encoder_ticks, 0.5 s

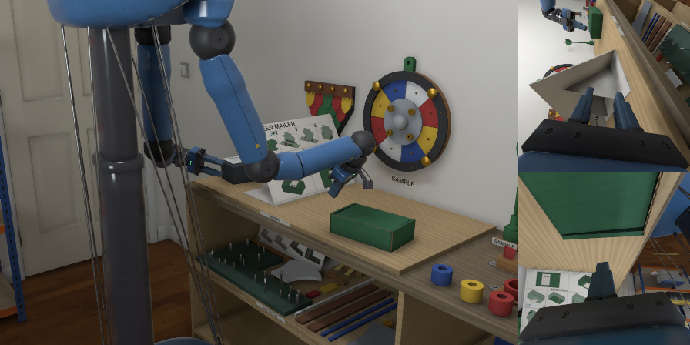R joints 8 15 87 34 -106 -110, 521 -156 128, -2 55 -84, -94 -29 -17, 0. L joints 65 -10 91 72 -110 -25, 342 309 119, 65 -72 -23, -3 27 -96, 38. Torso joints 739. Base. Camera -508 -1460 685, 48 83 -29, 87 -50 0
2140,2220,3040,2436,846,801,0,2792,1932,3079,2870,797,1768,38,739,0,0,2048

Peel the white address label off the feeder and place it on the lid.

2142,2220,3039,2437,846,799,0,2791,1930,3082,2870,798,1768,38,739,-14,100,2048
